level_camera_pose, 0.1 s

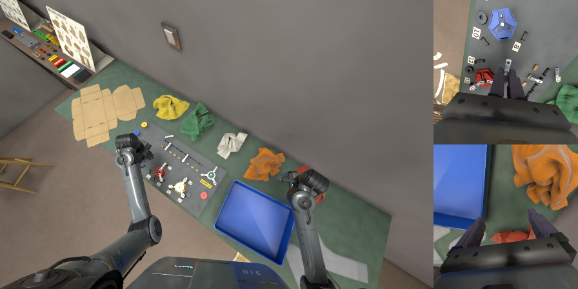R 339 725 62, 0 100 0, 7 0 100, 94. L -375 772 231, 1 100 0, 37 -1 93, 13. Base. Camera 869, 0 93 36, 100 0 0
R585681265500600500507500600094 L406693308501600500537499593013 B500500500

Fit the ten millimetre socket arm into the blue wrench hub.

L395693303500600500574500567000
